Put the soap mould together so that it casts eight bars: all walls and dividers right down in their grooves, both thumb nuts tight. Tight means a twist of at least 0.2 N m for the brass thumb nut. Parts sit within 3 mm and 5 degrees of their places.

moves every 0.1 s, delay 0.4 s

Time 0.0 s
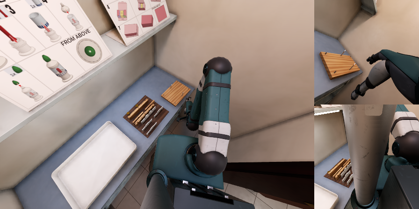C562 R558695351505588548517452586096t515488623i521606624m504606625e559579331

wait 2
B501500498
B502500495
B503500493
B504500491
B505500489
B505500488
B505500486
B506500485
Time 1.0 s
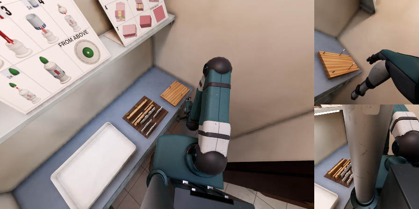C562 R558695351505588548517452586096t515488623i521606624m504606625e559579331

B507500484
B508500483
B508500483
B507500483
B507500483
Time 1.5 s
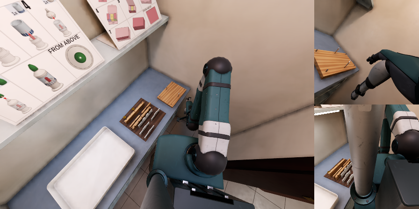C562 R558695351505588548517452586096t515488623i521606624m504606625e558579331

B507500483
B507500483
B507500484
B506500486
B505500488
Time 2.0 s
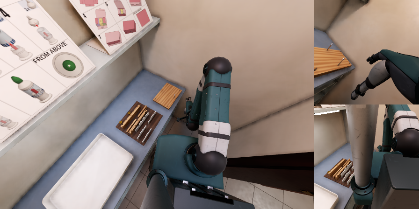C562 R558695351505588548517452586096t515488623i521606624m504606625e558579331

B505500489
B504500491
B503500493
B502500495
hold
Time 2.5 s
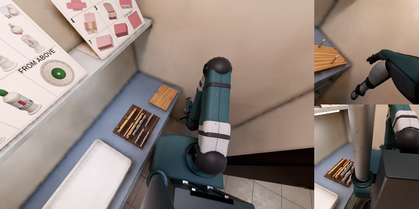C562 R558695351505588548517452586096t515488623i521606624m504606625e558579331

hold
hold
hold
hold
hold
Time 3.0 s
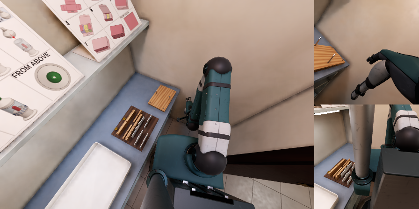C562 R558695351505588548517452586096t515488623i521606624m504606625e559579331

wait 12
B500500499
B500500495
B500500491
B500500489
B500500493
hold
hold
hold
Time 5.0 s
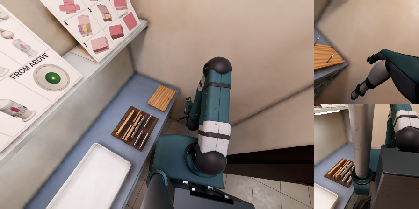C562 R558695351505588548517452586096t515488623i521606624m504606625e559579331

hold
hold
hold
hold
hold
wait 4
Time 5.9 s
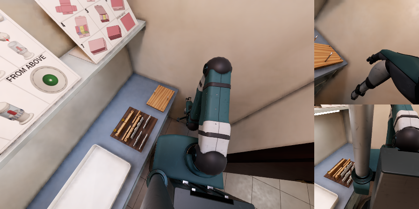C562 R558695351505588548517452586096t515488623i521606624m504606625e559579331

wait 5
B499500502
B493500512
B484500530
B475499546
R498498497 B471499555
B471499554
B476499545
B485499528
R501501501 B495500506
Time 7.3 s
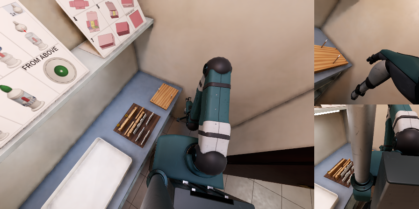C562 R557695351505588548517452586096t515488623i521606624m504606625e556579329

B500500487
B501500471
R501500500 B500500457
B500500445
R501500500 B500500436
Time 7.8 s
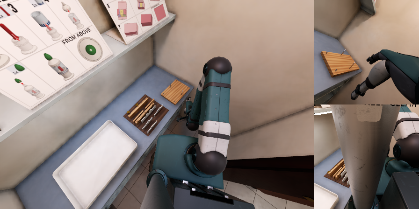C562 R558695351505588548517452586096t515488623i521606624m504606625e559579332

B500500430
R501500500 B500500427
B500500427
B500500430
R500500500500500500500 B500500436
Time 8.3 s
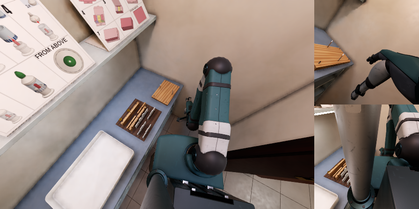C562 R558695351505588548517452586096t515488623i521606624m504606625e559579331

B500500445
B500500457
B500500471
R499500500 B500500486
B506500497
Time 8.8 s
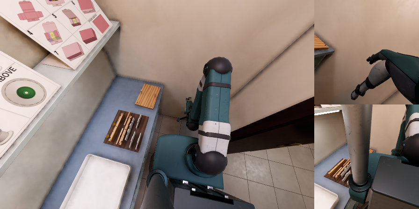C562 R558695351505588548517452586096t515488623i521606624m504606625e561579330

B518500501
B533500501
B546500500
B554500500
B557500499
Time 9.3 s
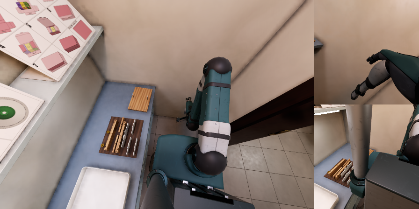C562 R558695351505588548517452586096t515488623i521606624m504606625e559579332

B554500499
B546500500
B533500500
B518500500
R499498497 B505500502
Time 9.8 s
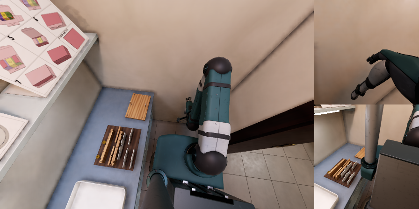C562 R558695351505588548517452586096t515488623i521606624m504606625e559579331

B500500508
B500500516
B501500524
R499501501500500500500 B501500532
R499500500 B502500539
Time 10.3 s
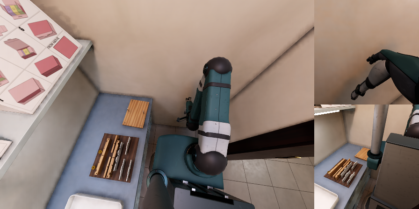C562 R558695351505588548517452586096t515488623i521606624m504606625e559579330

B503500546
B503500552
B503500558
B503500563
R499499499 B504500569
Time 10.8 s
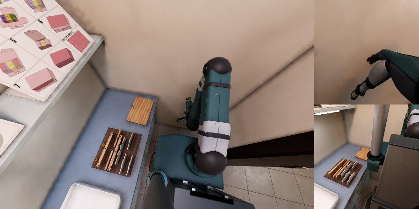C562 R557695351505588548517452586096t515488623i521606624m504606625e559579331

B504500573
B504500577
R500500500500500500500 B504500579
B505500582
B505500583
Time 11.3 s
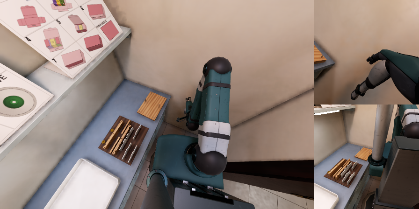C562 R557695351505588548517452586096t515488623i521606624m504606625e559579331

B505500584
R499500500 B505500584
B505500584
B504500583
B504500580
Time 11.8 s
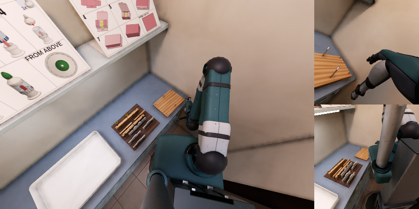C562 R557695351505588548517452586096t515488623i521606624m504606625e559579331

B504500577
B504500573
B504500569
B504500564
R501500500 B504500558
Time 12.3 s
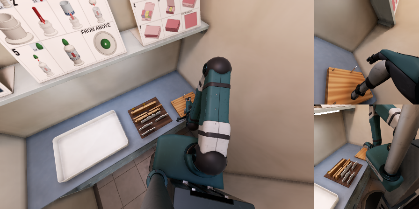C562 R557695351505588548517452586096t515488623i521606624m504606625e558579331

B503500552
B503500546
B502500539
B502500531
B501500523
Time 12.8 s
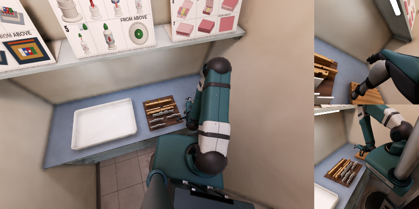C562 R557695351505588548517452586096t515488623i521606624m504606625e559579331

B501500516
R501500500 B501500508
hold
R501500500
hold
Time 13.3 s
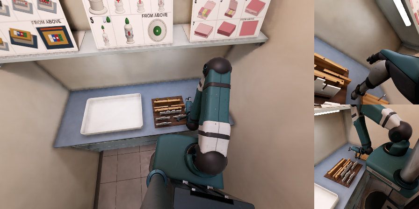C562 R558695351505588548517452586096t515488623i521606624m504606625e559579331

hold
hold
Rt514506501m500491500
Rt517511501i501494502m500482501
Rt516525503i501482505m499483501
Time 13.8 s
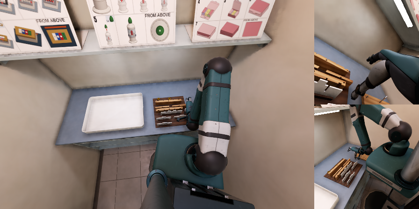C562 R558695351505588548517452586096t515488623i521606624m504606625e559579331

Rt510531501i503482504m499485500
Rt506528500i502482503m500483498
Rt506519498i500482501m501483497
Rt506510497i499482500m501484496
Rt507505497i499482498m501484494
Rt507502497i498482497m501485493
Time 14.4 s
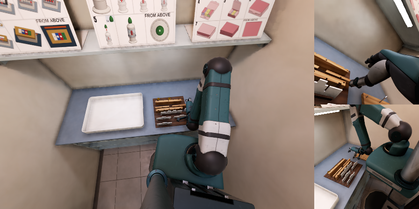C562 R558695351505588548517452586063t534511626i523591628m503587626e559579331

Rt507501498i498484496m500486492
Rt507500498i499488496m500487491
Rt507500498i500492497m500488491
R499500501499499499500t507500498i500494497m501488490
R496501506496496496500t507500498i499495497m500489490
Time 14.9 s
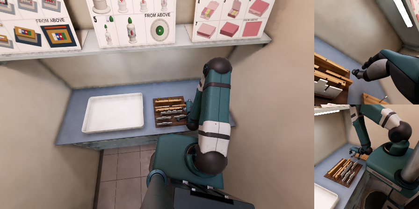C562 R558695351505588548517452586016t544531622i522563628m505561619e559579331

R491503513492492493500t507501498i499496497m500490489
R485505521487487488500t506501497i499497497m500491488
R480507526483482484500t506501497i500497497m500492488
R477508528481479482500t505501498i500497497m500494489
R475508529481477482500i500496496m500497491
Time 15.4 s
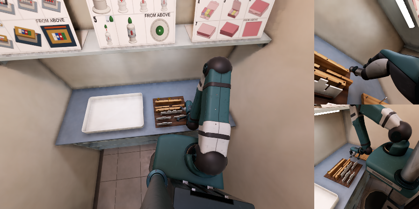C562 R557695352506589546513454588000t555530619i521548622m505541604e558578330

R474509529481476483500t502500499i500496496m500500493
R473509529482475483500m500501495
R472510528483474484500m500502495
R472511527483473484500m500502495
R472512526483472485500m500502495
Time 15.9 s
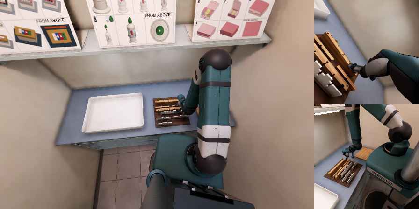C562 R548700365522595523473483595000t563532616i520542617m505529586e548565324

R472513525484472486500m500502495
R473516522484473488500m500502496
R476520519486475490500m500503496
R485523511492484494500m500503496
R494524504497494498500
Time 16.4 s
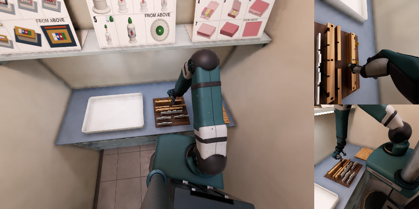C562 R535705380544589509432526569000t564532615i520540614m505532577e538568325

R498515500
R499505499
hold
hold
hold
